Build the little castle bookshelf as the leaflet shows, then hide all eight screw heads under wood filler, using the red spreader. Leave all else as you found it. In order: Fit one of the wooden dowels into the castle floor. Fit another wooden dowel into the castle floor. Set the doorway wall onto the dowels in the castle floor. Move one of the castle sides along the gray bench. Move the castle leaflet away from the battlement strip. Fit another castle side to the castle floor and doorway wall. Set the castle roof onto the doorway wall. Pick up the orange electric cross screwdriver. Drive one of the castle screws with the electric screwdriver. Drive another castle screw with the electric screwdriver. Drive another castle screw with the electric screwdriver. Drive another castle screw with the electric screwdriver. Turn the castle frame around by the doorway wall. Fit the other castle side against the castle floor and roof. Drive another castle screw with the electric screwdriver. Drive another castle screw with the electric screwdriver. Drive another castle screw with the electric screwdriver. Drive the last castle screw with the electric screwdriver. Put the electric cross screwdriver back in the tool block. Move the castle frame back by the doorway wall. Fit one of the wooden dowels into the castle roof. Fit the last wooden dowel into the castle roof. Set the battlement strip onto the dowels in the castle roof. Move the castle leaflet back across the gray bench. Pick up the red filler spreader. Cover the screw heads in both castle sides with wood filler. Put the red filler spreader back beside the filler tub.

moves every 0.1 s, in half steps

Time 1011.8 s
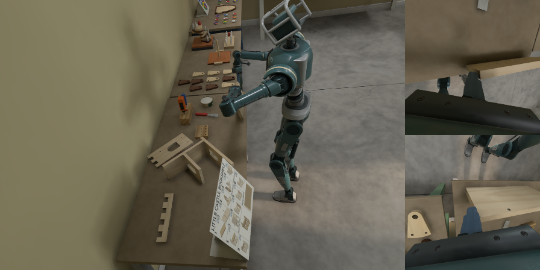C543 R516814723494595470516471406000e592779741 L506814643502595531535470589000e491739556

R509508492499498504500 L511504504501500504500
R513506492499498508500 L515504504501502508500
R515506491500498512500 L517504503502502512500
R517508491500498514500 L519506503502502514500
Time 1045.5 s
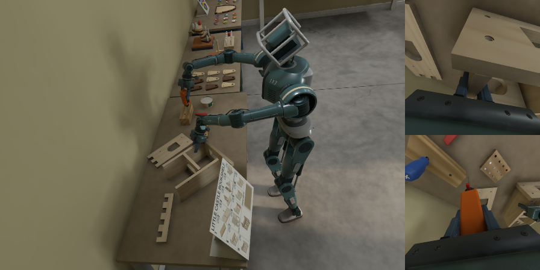C543 R418780648473590466580501439042e504737691 L428820557460587471559501420018e503740530

R541518444500442500500
R538516451500442500500
R534514460500444500500
R527512467500444500500
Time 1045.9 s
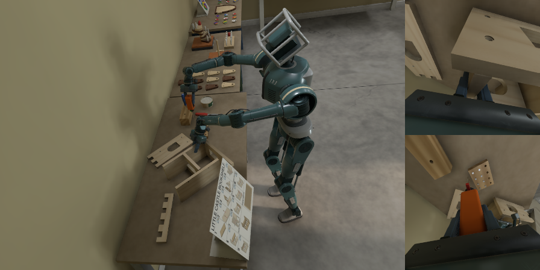C543 R426784637489590458598501478042e502740688 L428820557460587471559501420018e503740530

R521510478500442500500
R518508487500446500500e479496473
R511504494500458502500
R508500497500472502500
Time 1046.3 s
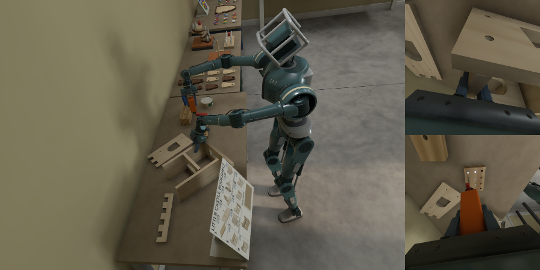C543 R430786634505590458599502516042e498740682 L428820557460587471559501419018e503740530

R504500499500486500500
hold
hold
R500498500500500500500
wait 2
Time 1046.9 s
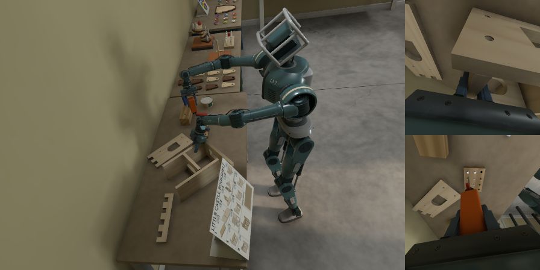C543 R430787634508590458598501522042e497740681 L428820557460587471559501419018e503740530

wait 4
R500508502
R503518504
R502526502
R502526502
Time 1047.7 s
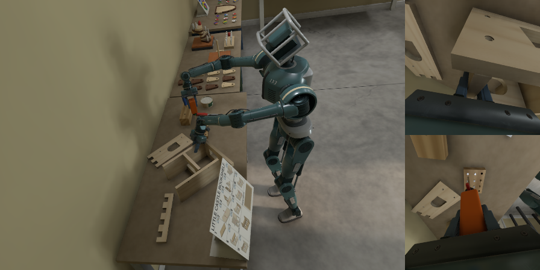C543 R431790634508590458598501522042e497742681 L428820557460587471559501419018e503740530

R500520502
R500510502
R500502500
hold
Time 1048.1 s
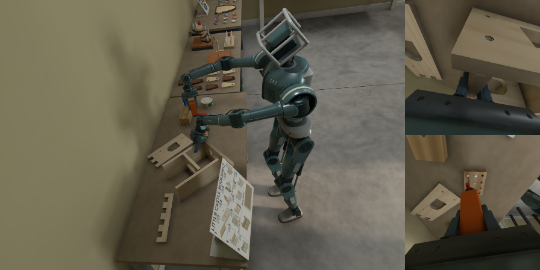C543 R430794634508590458598501522042e497743680 L428820557460587471559501419018e503740530

hold
R502498500
R502500500
R500504500
R500508500
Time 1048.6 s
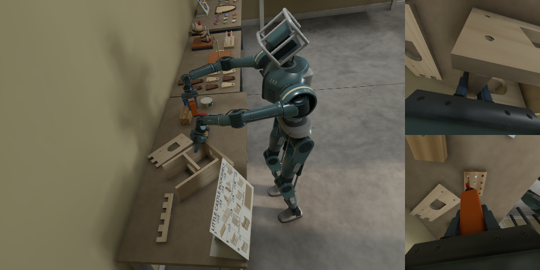C543 R430795634508590458598501522042e497743680 L428820557460587471559501419018e503740530

R500508498
R502508500
L500498500
hold
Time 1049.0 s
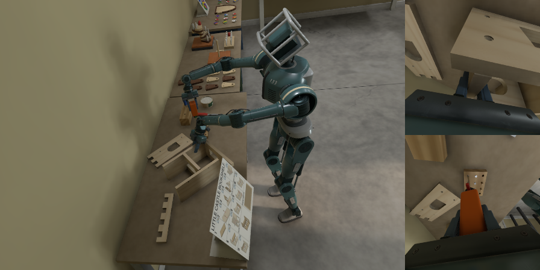C543 R431795634508590458598502522042e497744680 L428820557460587471559501419018e503740530

L500498500
hold
R500504500
hold
